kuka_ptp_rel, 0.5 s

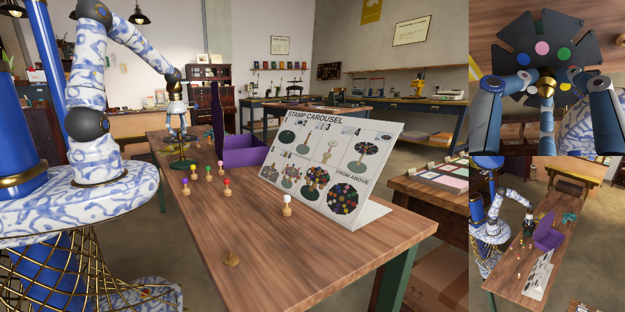R joints -78 17 -32 114 11 52 153, 310 307 985, 0 0 -100, -38 -92 0, 25, tips 0 -20 146, 18 11 146, -18 10 146. Torso joints 532. Base. Camera 350 -720 1191, 20 93 -32, 98 -22 -4

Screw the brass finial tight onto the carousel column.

PTP_REL {A1 8.72, A2 -1.17, A3 10.41, A4 -0.06, A5 -3.92, A6 -0.53, A7 -50.57}
GRIP(32.2)
SET_thumb({thumb_x 0.0, thumb_y -2.7, thumb_z 0.0})
SET_index({index_x 2.2, index_y 1.2, index_z 0.2})
SET_middle({middle_x -2.1, middle_y 1.1, middle_z 0.0})
